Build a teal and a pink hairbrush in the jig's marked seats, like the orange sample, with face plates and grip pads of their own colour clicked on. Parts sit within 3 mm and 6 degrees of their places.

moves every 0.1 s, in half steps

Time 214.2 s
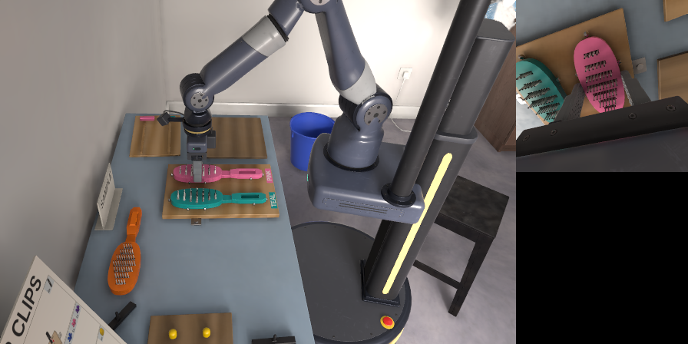C538 R475667461500600500491500600059e534552479

R502494502
hold
hold
hold
R502498502500500500510
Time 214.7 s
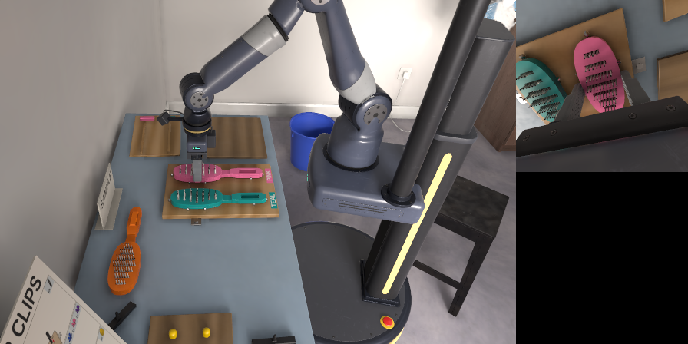C538 R475667461500600500491500600058e535551479

R502498502500500500508
hold
R500498502
hold
hold
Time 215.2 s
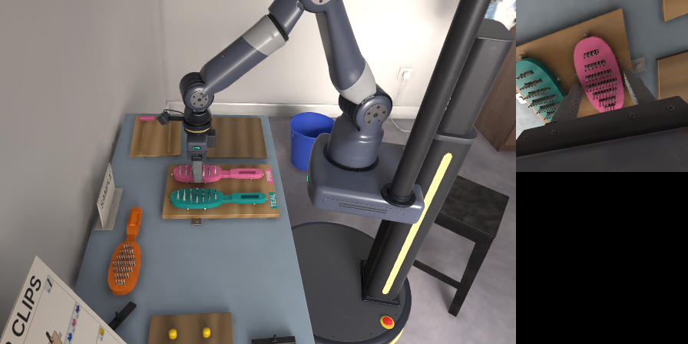C538 R475667461500600500491500600066e535551479

hold
R502472502
R502450502
R500460502
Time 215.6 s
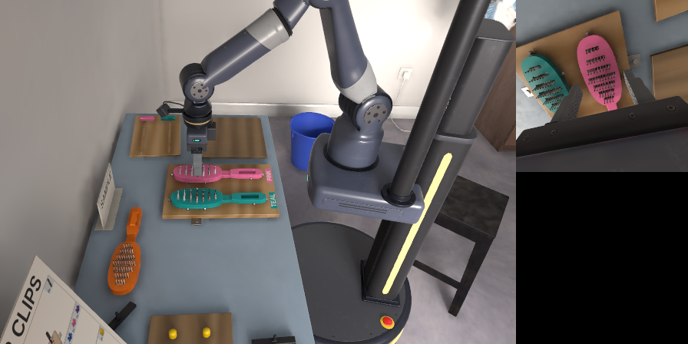C538 R475660461500600500491500600066e538549480

hold
hold
hold
R491490524500500500460
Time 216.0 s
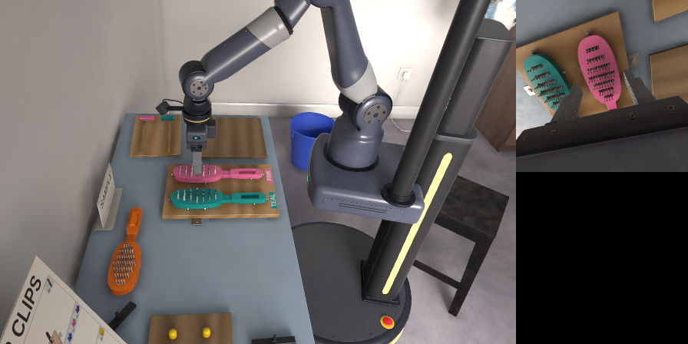C538 R475660462500600500491500600066e539549480

R478484551500500500460
R465488580500498500460
R454496605500498500468
R448498616500498500500
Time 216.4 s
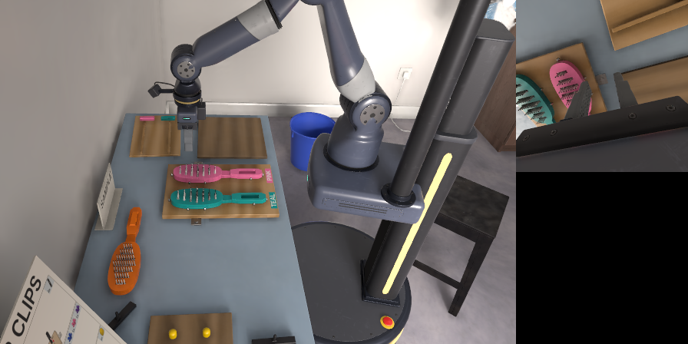C538 R466658481500600500490501600033e535550487

R448500618502496500500
R448500620
R448500620500498500500
R448500616500498502500
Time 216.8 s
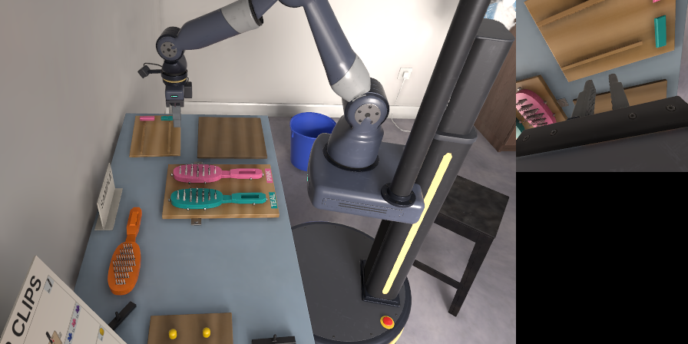C538 R455658507501600499488501599024e527555498

R449502614502498502500
R455510603502498500500
R464520585500498500500
R476528556
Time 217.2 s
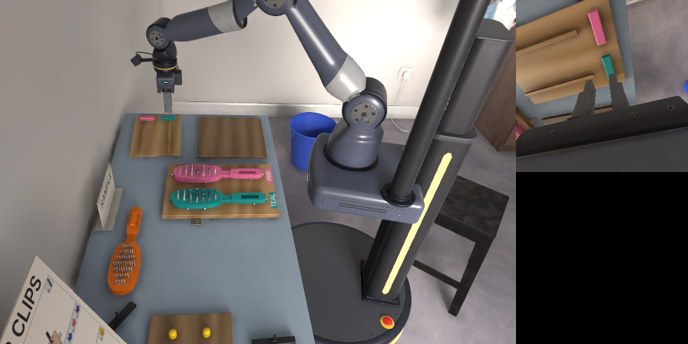C538 R445661528501600499486501599024e519564508

R491530526
R498520509
hold
hold
hold
